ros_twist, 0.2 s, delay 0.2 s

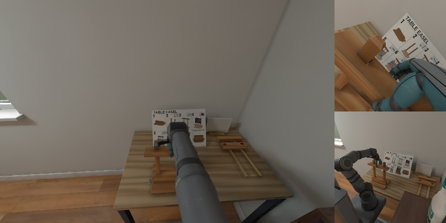R 402 117 245, -14 1 -99, 99 1 -14, 53, tips 13 6 105, 18 71 105, 4 71 105. Base. Camera 29 154 714, 84 -5 -53, -5 -100 0

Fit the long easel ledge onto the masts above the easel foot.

twist: {linear: {x: -0.028, y: 0.000, z: -0.174}, angular: {x: 0.00, y: 0.00, z: 0.00}}
gripper: {position: 0.038}
thumb: {thumb_x: 0.000, thumb_y: 0.000, thumb_z: 0.000}
index: {index_x: 0.000, index_y: 0.000, index_z: 0.000}
middle: {middle_x: 0.000, middle_y: 0.000, middle_z: 0.000}
cmd_vel: {linear: {x: 0.000, y: 0.000}, angular: {z: 0.00}}
